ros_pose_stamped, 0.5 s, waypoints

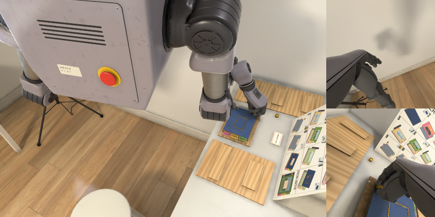R 425 -408 781, 1 6 -100, -33 -94 -6, 5, tips 10 38 123, 21 56 124, 5 60 125, -12 43 56, -28 40 51. L 488 386 893, 0 0 -100, -100 0 0, 96, tips 15 12 123, 26 -105 124, 5 -106 125, -16 -106 122, -40 -102 103. Base. Camera -405 -270 1619, 65 23 -73, 28 -96 -5
right_pose: {position: {x: 0.4247, y: -0.4075, z: 0.7806}, orientation: {x: -0.985, y: 0.169, z: 0.000, w: 0.030}}
right_gripper: {position: 0.0053}
right_thumb: {thumb_x: 0.0101, thumb_y: 0.0376, thumb_z: 0.1229}
right_index: {index_x: 0.0213, index_y: 0.0562, index_z: 0.1239}
right_middle: {middle_x: 0.0050, middle_y: 0.0595, middle_z: 0.1247}
right_ring: {ring_x: -0.0117, ring_y: 0.0427, ring_z: 0.0563}
right_little: {little_x: -0.0276, little_y: 0.0397, little_z: 0.0514}
left_pose: {position: {x: 0.4876, y: 0.3862, z: 0.8930}, orientation: {x: -0.707, y: 0.707, z: -0.001, w: 0.001}}
left_gripper: {position: 0.0960}
left_thumb: {thumb_x: 0.0150, thumb_y: 0.0120, thumb_z: 0.1231}
left_index: {index_x: 0.0259, index_y: -0.1055, index_z: 0.1244}
left_middle: {middle_x: 0.0050, middle_y: -0.1062, middle_z: 0.1253}
left_ring: {ring_x: -0.0161, ring_y: -0.1063, ring_z: 0.1217}
left_little: {little_x: -0.0397, little_y: -0.1020, little_z: 0.1032}
base: {forward: 0.0000, left: 0.0000, turn_left: 0.000}

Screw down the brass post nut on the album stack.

right_pose: {position: {x: 0.4240, y: -0.4082, z: 0.7806}, orientation: {x: -0.960, y: 0.277, z: 0.005, w: 0.031}}
right_gripper: {position: 0.0000}
right_thumb: {thumb_x: 0.0233, thumb_y: 0.0786, thumb_z: 0.0978}
right_index: {index_x: 0.0198, index_y: 0.0390, index_z: 0.1155}
right_middle: {middle_x: 0.0050, middle_y: 0.0375, middle_z: 0.1124}
right_ring: {ring_x: -0.0116, ring_y: 0.0426, ring_z: 0.0564}
right_little: {little_x: -0.0274, little_y: 0.0398, little_z: 0.0513}
left_pose: {position: {x: 0.4870, y: 0.3859, z: 0.8927}, orientation: {x: -0.707, y: 0.707, z: -0.001, w: 0.000}}
left_index: {index_x: 0.0259, index_y: -0.1054, index_z: 0.1244}
base: {forward: 0.0001, left: 0.0000, turn_left: 0.000}
